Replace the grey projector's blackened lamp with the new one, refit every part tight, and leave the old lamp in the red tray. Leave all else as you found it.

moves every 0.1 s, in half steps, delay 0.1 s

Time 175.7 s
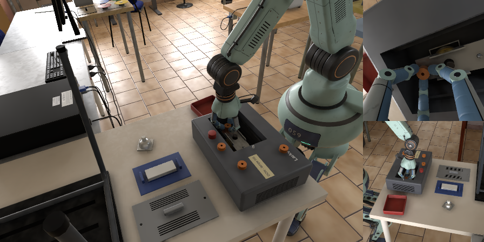C540 R530646413509598519458522412019t500482647i514510646m485509646e581522419

R504500501500384500500t500510496i491492495m511493494
R504500501500384500500t500511496i490491495m512493494
R504500501500384500500t500512495i489491494m514492493
R503500503500388500500i488491493
R503500503500390500500m513492493
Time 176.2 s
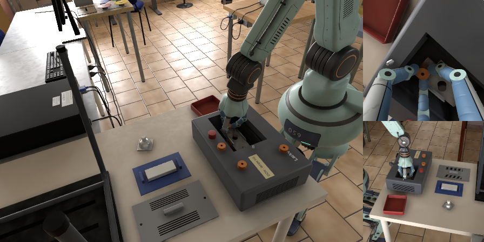C540 R530646413488598517558521422019t500482647i514509646m485509646e590518421

R501500503502400501500
R501500503502422501500
R499500502500444500500t500509496i491493495m510494495
Rt500503499i497498499m503498499
R500498500500504500500t500499500i501500500m499500500
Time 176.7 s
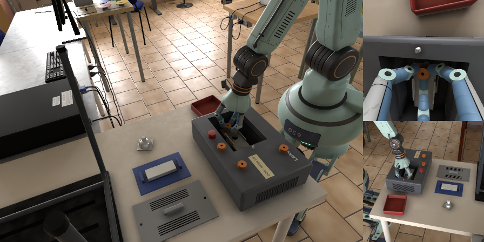C540 R530646413479598503597521489018t500482647i514509646m486509646e595516424

R501498498500538500500t500497500i503501500m497501500
R499496497500566500500t500496500i504502500m496502500
R497494497500590500500
R497492497500608500500
R497494497500616500500
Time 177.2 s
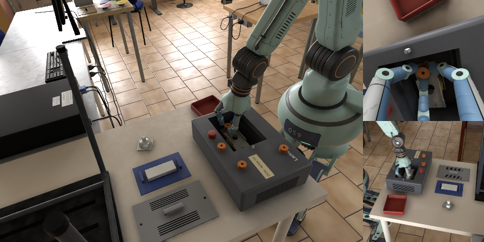C540 R530645413482598511584521450027t500478647i518511646m482511647e594516423

R496498499501618498500
R496500499501618498500m499500500
R496502499500616500500t500500499i501500500
R496506501499616502500
R496508501500608500500t500506500i496498500m505497500
